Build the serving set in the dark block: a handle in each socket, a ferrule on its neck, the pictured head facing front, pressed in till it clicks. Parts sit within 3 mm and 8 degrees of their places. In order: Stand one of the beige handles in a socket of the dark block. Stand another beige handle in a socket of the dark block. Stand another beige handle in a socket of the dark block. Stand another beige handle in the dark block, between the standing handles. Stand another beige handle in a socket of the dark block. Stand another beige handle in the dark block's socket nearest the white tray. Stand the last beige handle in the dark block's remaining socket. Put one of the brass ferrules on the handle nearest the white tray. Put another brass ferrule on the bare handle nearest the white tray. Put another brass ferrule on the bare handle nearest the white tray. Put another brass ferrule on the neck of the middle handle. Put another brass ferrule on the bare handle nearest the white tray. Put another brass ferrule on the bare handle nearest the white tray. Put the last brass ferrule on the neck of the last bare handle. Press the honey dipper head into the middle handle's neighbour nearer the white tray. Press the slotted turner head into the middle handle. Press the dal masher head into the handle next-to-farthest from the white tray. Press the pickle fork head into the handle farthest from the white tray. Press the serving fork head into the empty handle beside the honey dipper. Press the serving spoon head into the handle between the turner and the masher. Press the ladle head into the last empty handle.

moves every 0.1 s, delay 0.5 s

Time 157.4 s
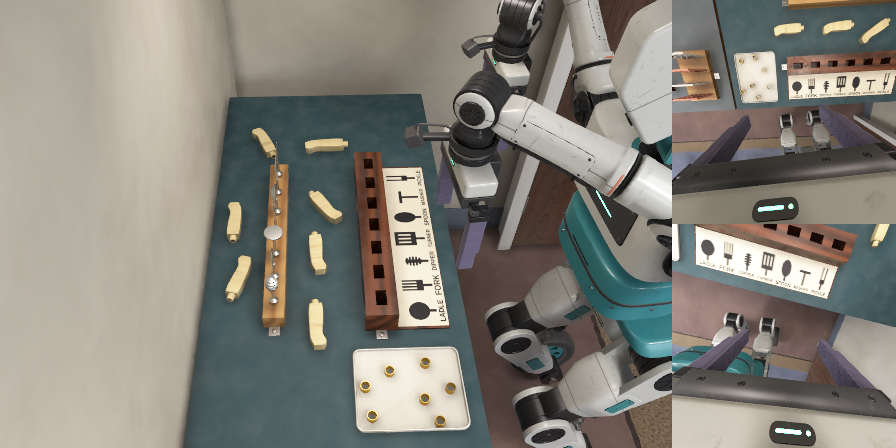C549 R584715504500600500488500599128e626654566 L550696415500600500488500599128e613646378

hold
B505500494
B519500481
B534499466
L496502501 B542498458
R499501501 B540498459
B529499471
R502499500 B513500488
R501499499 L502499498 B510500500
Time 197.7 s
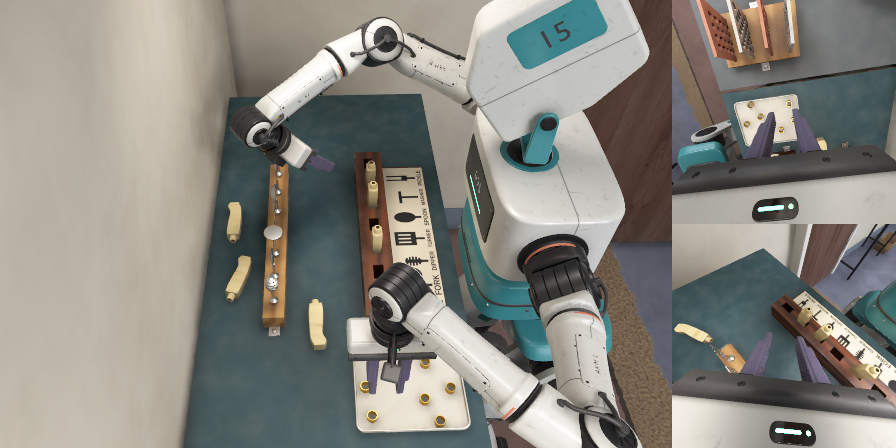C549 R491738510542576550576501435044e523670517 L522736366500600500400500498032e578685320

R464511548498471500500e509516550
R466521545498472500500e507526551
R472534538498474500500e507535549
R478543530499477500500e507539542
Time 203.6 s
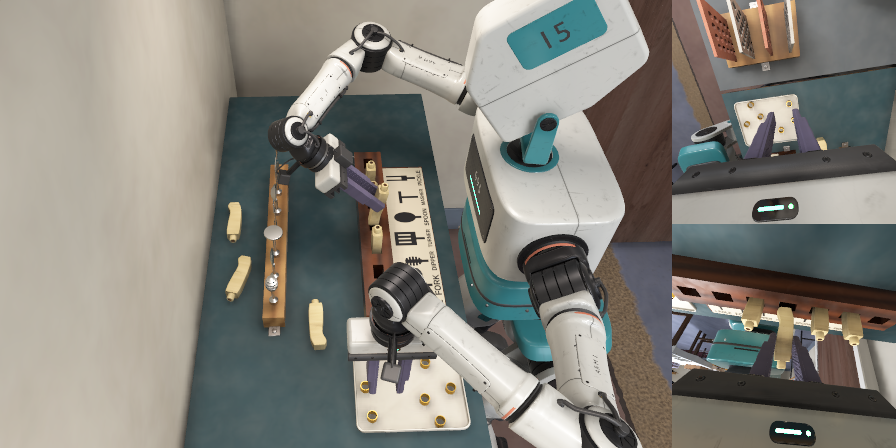C549 R526745479569572501497500600028e520690540 L522736366500600500400500498032e578685320

R500504500500501496500
R496505500500501492500
R494508500501500488500
R494511499501500488500e492516482
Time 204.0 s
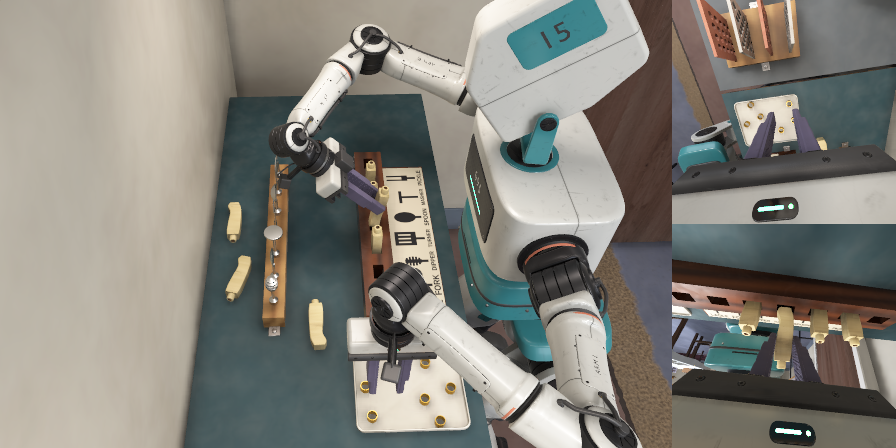C549 R527748479570572505497496600028e519690539 L522736366500600500400500498032e578685320

R495515499500500492500
R498518500500500496500
R500518501
R500515500
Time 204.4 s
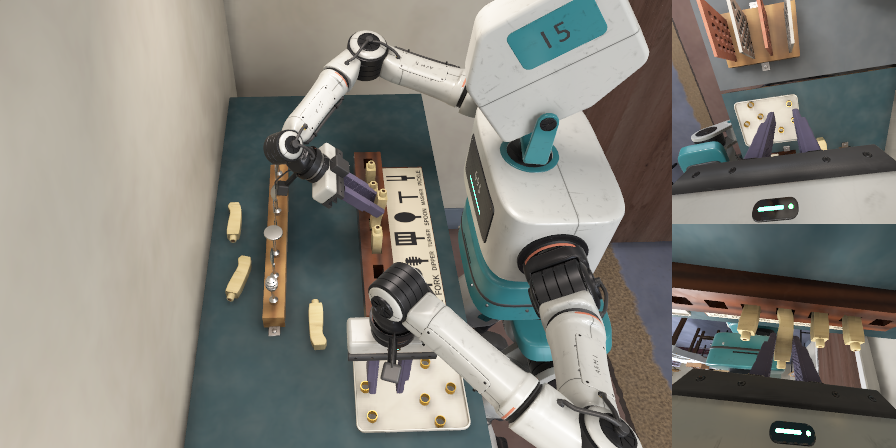C549 R525751479578562504498496600028e517695536 L522736366500600500400500498032e578685320

R500508500
hold
hold
hold
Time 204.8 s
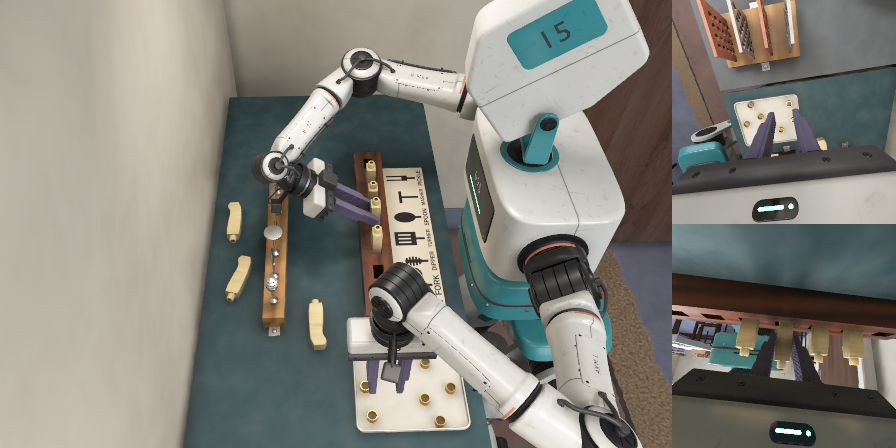C549 R524757479582557504498496600028e515701532 L522736366500600500400500498032e578685320

R499500500500500500513
hold
hold
hold
hold
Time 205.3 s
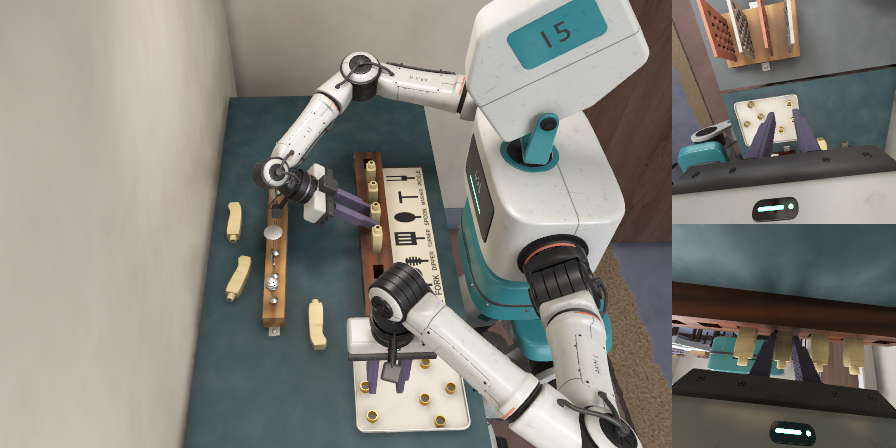C549 R524759479582557504498496600028e515702532 L522736366500600500400500498032e578685320

hold
R500490500
R500473500
R492461503500500504500
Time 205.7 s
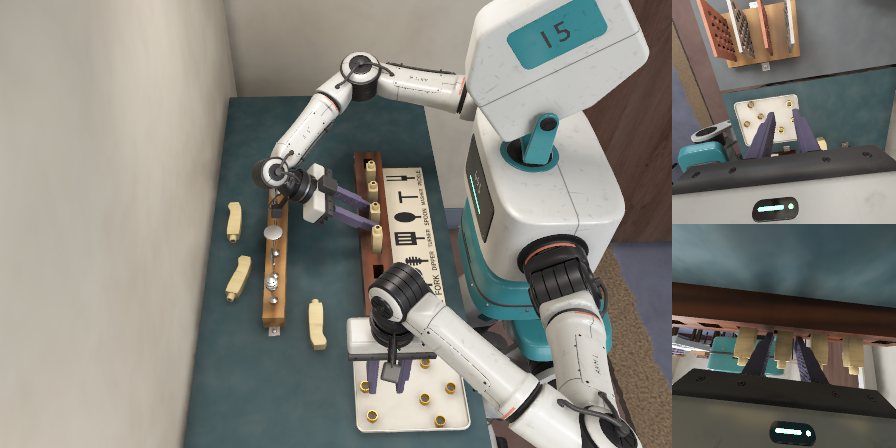C549 R524759479582557504498496600041e515703532 L522736366500600500400500498032e578685320

R477459509500499509500e506463499
R461468515500499513500e509455493
R448483519499499517500e507464489
R440496520499499521500e505479491
R435502517499499523500e502489490
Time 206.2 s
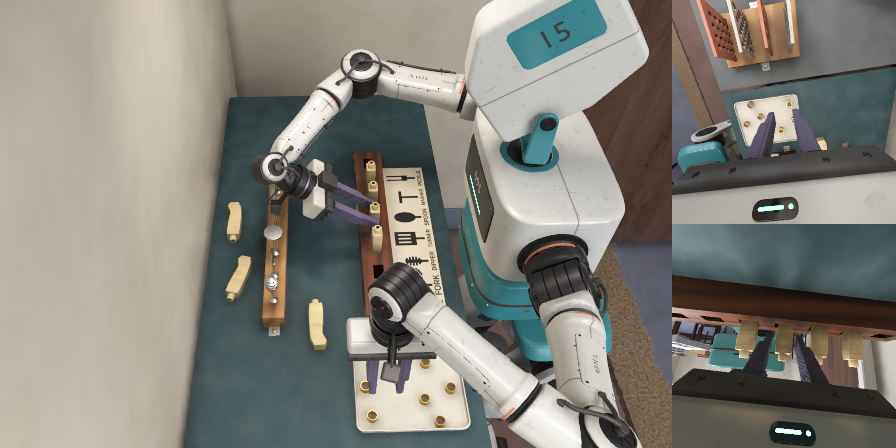C549 R523752479581558504498496600041e516698533 L522736366500600500400500498032e578685320

R432504511498499525500e500493488
R431505505498499526500
R430507502498498527500
R430510499498498527500
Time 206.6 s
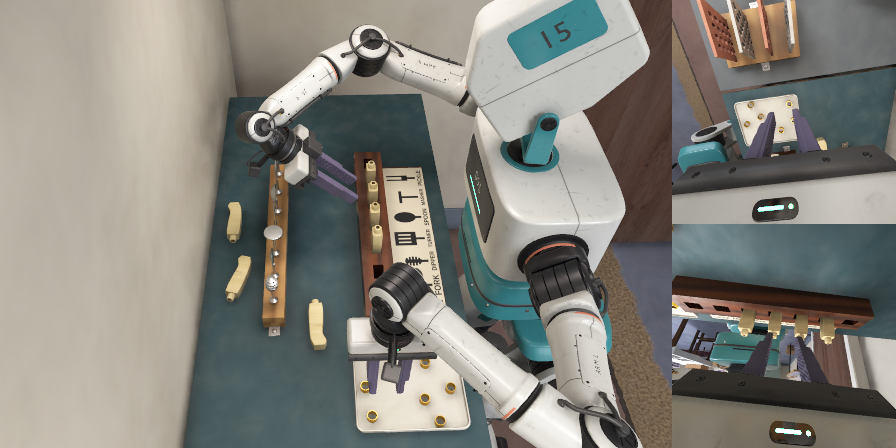C549 R505740486567575505498496600041e519683529 L522736366500600500400500498032e578685320

R433518497498498526500
R438530496497498524500
R451540497497499522500e497510512
R467548498498499518500e501509521
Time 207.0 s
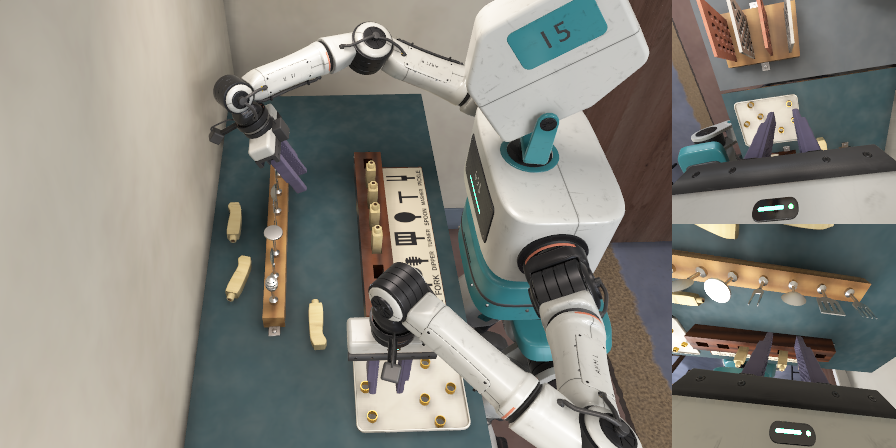C549 R472742491531595503497498600041e518681524 L522736366500600500400500498032e578685320

R483544498498499513500
R493535498498499508500
R498521499
R500509499499500502500
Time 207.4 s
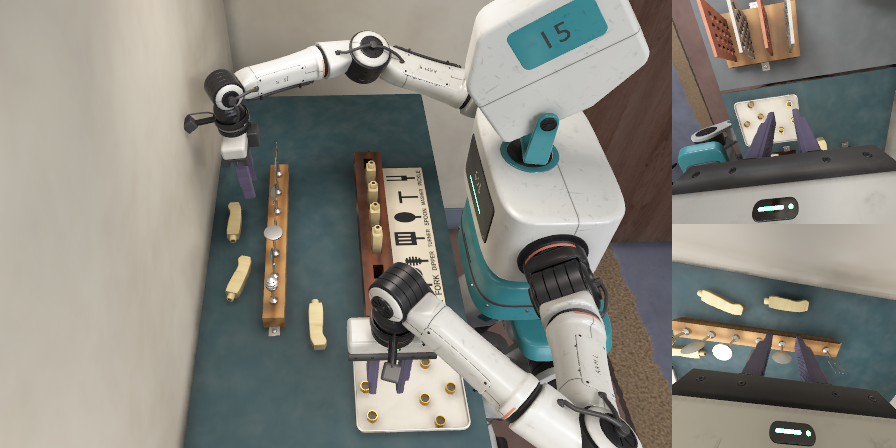C549 R447753491497600501496499600041e517685523 L522736366500600500400500498032e578685320

hold
hold
hold
hold
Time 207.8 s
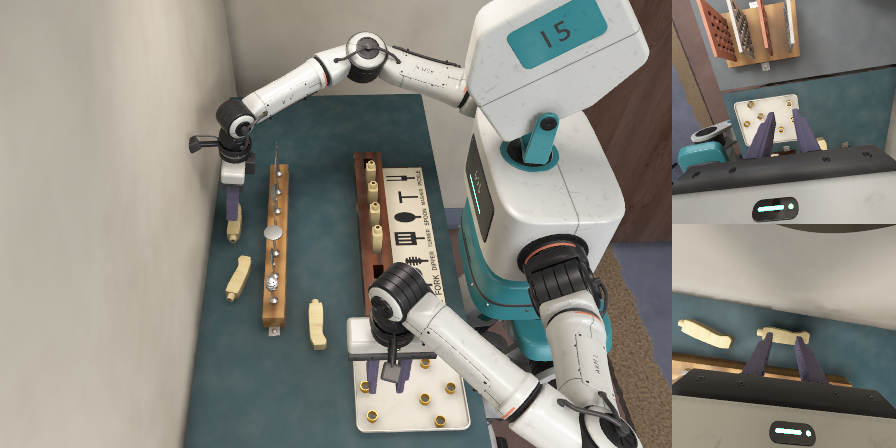C549 R442767491484599499495500600041e517689529 L522736366500600500400500498032e578685320

R501500500500500500540
R500500500500500500540
R500500500500500500540
R500500500500500500540
R500500500500500500540
R500500500500500500538
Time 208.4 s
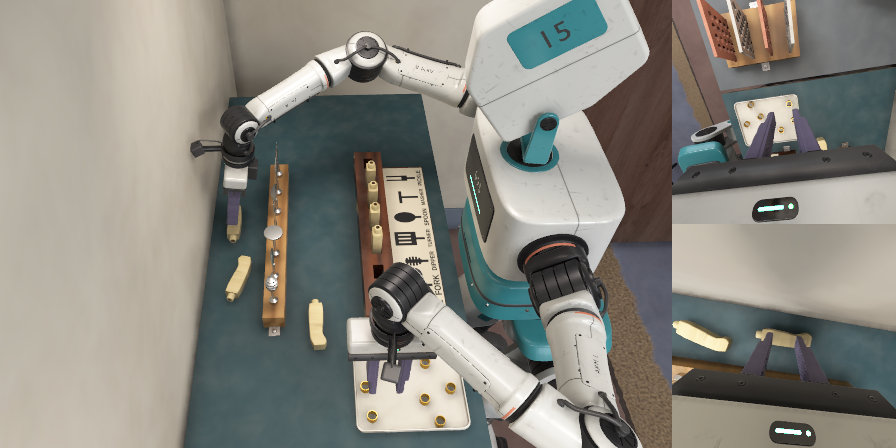C549 R442768490483598499495500600041e517689530 L522736366500600500400500498032e578685320

hold
hold
R500506500
R499516500
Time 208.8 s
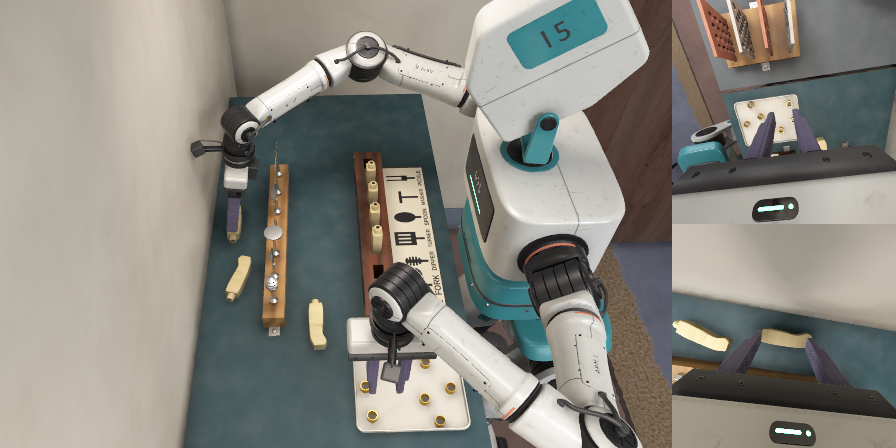C549 R442768490482598499495500600100e517689530 L522736366500600500400500498032e578685320

R498521500
R499517500
R500511500
hold
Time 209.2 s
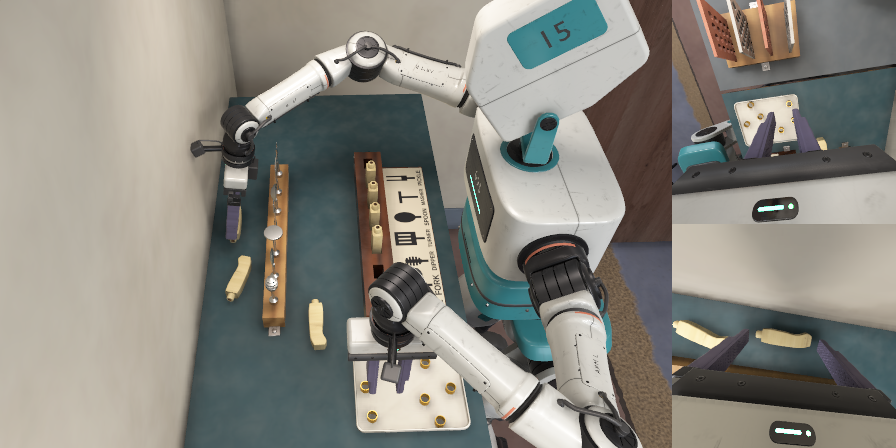C549 R442769490482598499495500600128e517689530 L522736366500600500400500498032e578685320

hold
hold
R500500500501500500477
hold
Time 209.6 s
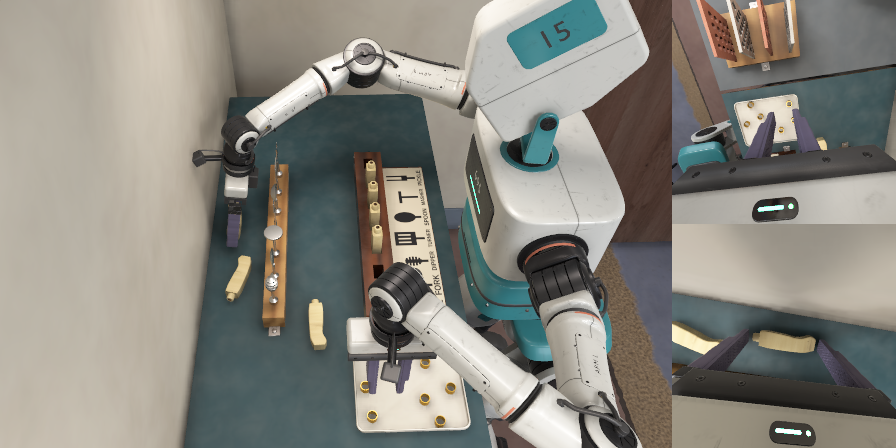C549 R442776490483598499495500600128e516693529 L522736366500600500400500498032e578685320

R500500500500500500500
hold
hold
hold
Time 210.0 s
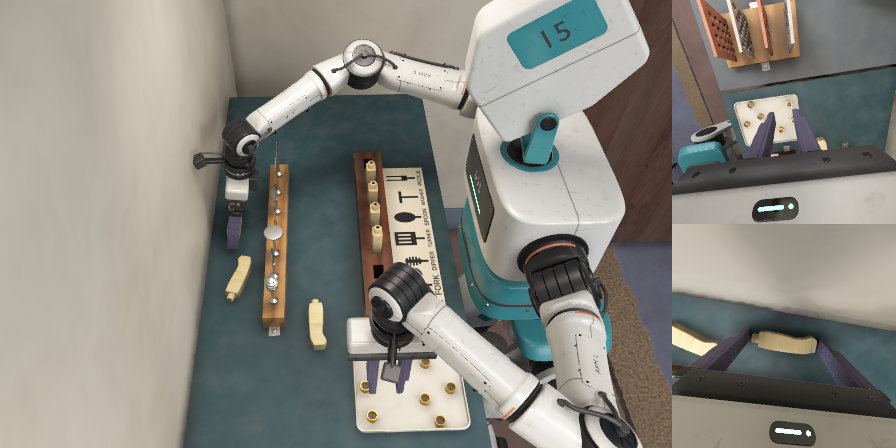C549 R442776490483598499495500600128e516693529 L522736366500600500400500498032e578685320

R500491500
R501476500500499500500
R503460499500498500490
R508449497500496500500e508472503
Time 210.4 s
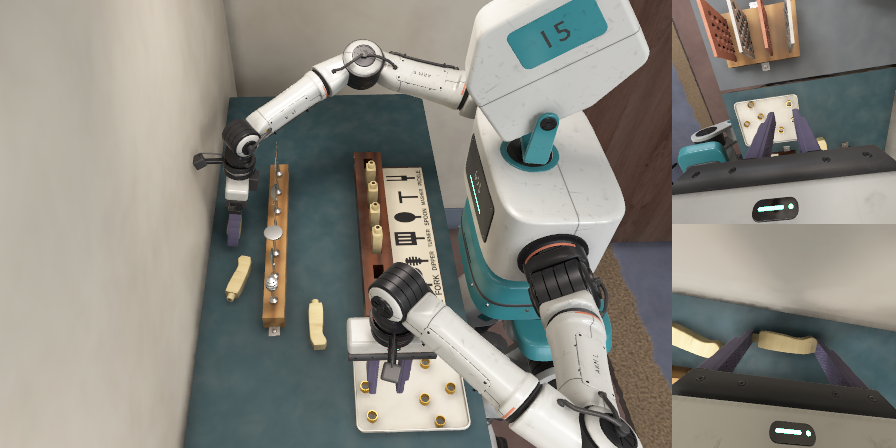C549 R442776490482598499495500600112e516693529 L522736366500600500400500498032e578685320

R515446494500495500500
R522448492500495499500
R531454488500495499500
R539462485500494499500
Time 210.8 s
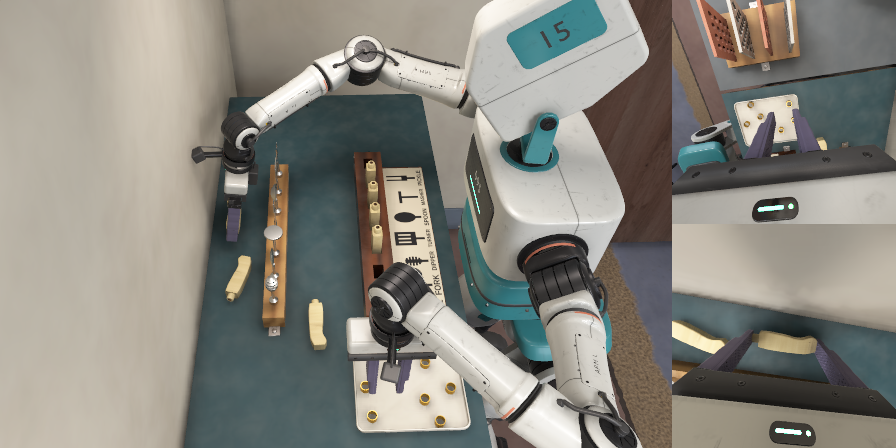C549 R443764490482598499493500600112e517689530 L522736366500600500400500498032e578685320

R546471483500493499500
R550481481500493499500e518478513
R552494480500494499500e516482511
R551509480500494499500e511490509
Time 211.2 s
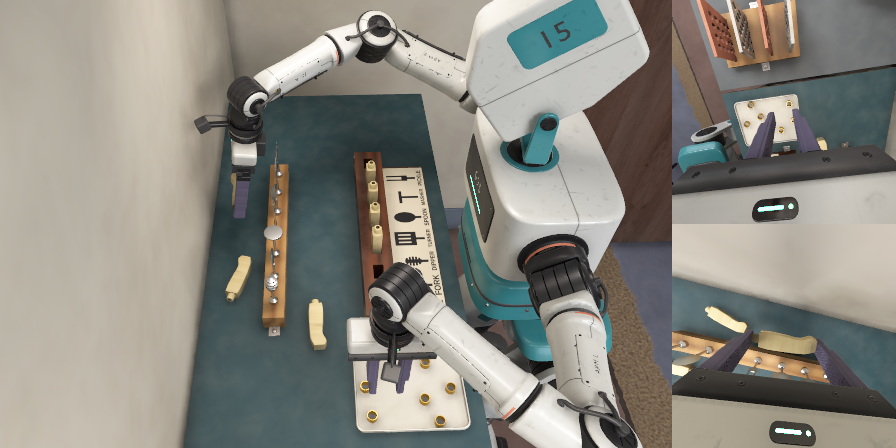C549 R454743485482598497485500599112e523676534 L522736366500600500400500498032e578685320

R544525483500494499500e504498507
R535540486499494499500e497506504
R525551490499494499500e492513501
R517556494500494499500e488517498
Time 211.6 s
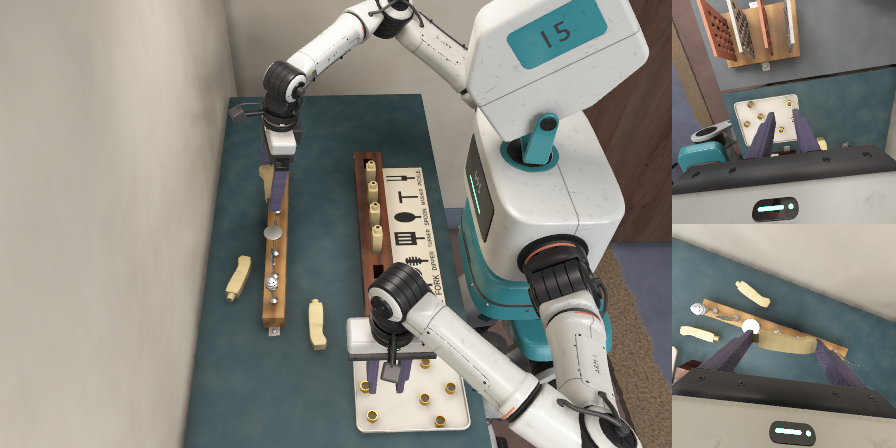C549 R475736477482598496475499597112e531666539 L522736366500600500400500498032e578685320

R510553496500495500500e487519496
R506548497499496500500e488518495
R503539499
R501527500500499500500
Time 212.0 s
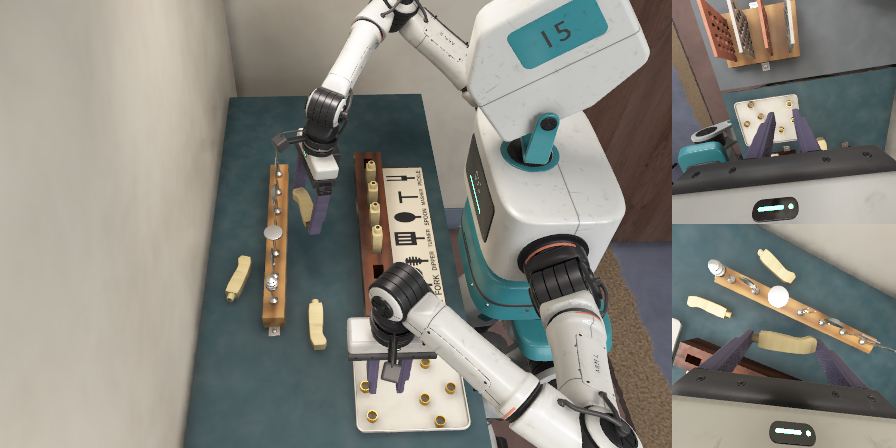C549 R488752472483598495467500594112e530668541 L522736366500600500400500498032e578685320

R500515500
hold
hold
hold
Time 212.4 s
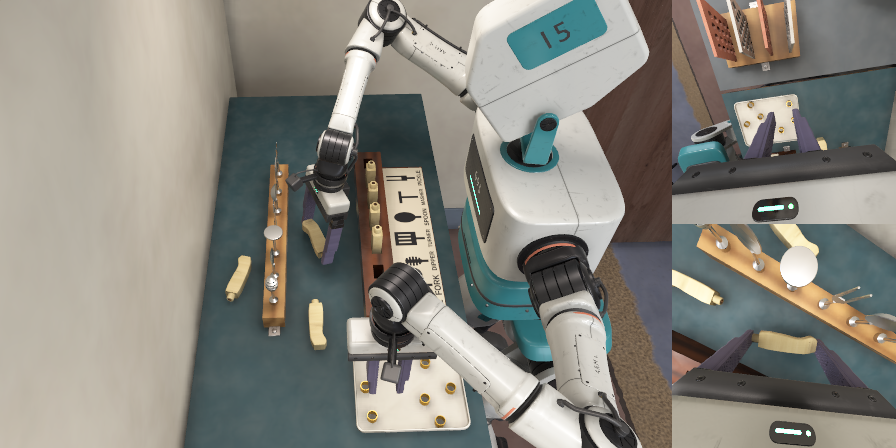C549 R491773470484599493462500592112e525675539 L522736366500600500400500498032e578685320

hold
R500500500500500500516
hold
hold
